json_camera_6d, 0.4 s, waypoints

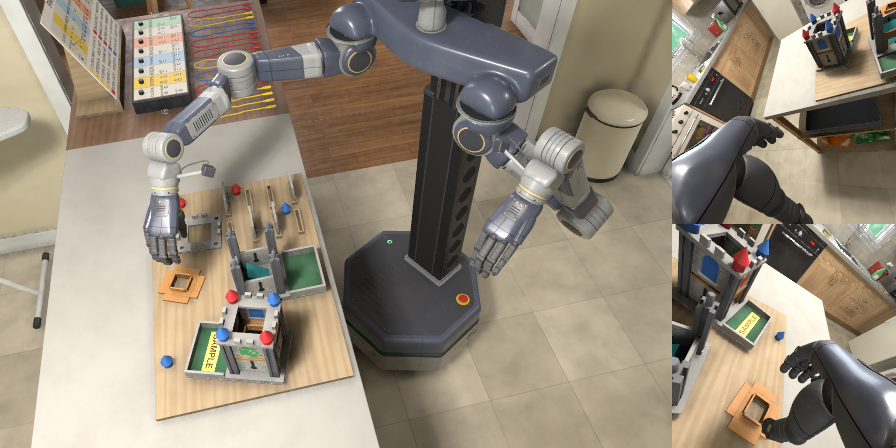R -367 52 1350, 4 64 77, -10 76 -64, 62, tips 15 8 124, 21 85 125, 4 85 125, -12 86 122, -27 88 109. L 320 50 1172, 4 64 77, 74 -53 41, 96, tips 15 12 123, 21 -106 124, 4 -106 125, -13 -107 122, -28 -104 102. Base. Camera 1219, -3 -64 -77
{"right": {"position": [-0.367, 0.052, 1.350], "rotation": [0.994, 0.052, -0.093, -0.099, 0.765, -0.637], "gripper": 0.062, "thumb": [0.015, 0.008, 0.124], "index": [0.021, 0.085, 0.125], "middle": [0.004, 0.085, 0.125], "ring": [-0.012, 0.086, 0.122], "little": [-0.027, 0.088, 0.109]}, "left": {"position": [0.320, 0.050, 1.172], "rotation": [-0.674, -0.551, 0.492, 0.738, -0.534, 0.413], "gripper": 0.096, "thumb": [0.015, 0.012, 0.123], "index": [0.021, -0.106, 0.124], "middle": [0.004, -0.106, 0.125], "ring": [-0.013, -0.107, 0.122], "little": [-0.028, -0.104, 0.102]}, "base": [0.000, 0.000, 0.000]}

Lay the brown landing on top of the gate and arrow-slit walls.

{"right": {"position": [-0.391, 0.122, 1.423], "rotation": [0.983, 0.117, -0.139, -0.179, 0.758, -0.627], "gripper": 0.062, "thumb": [0.015, 0.008, 0.125], "index": [0.021, 0.085, 0.125], "middle": [0.004, 0.085, 0.125], "ring": [-0.012, 0.085, 0.122], "little": [-0.027, 0.087, 0.109]}, "left": {"position": [0.321, 0.050, 1.172], "rotation": [-0.674, -0.551, 0.492, 0.738, -0.534, 0.413], "gripper": 0.096, "thumb": [0.015, 0.012, 0.123], "index": [0.021, -0.106, 0.124], "middle": [0.004, -0.106, 0.125], "ring": [-0.013, -0.107, 0.122], "little": [-0.028, -0.104, 0.102]}, "base": [0.000, 0.000, 0.000]}
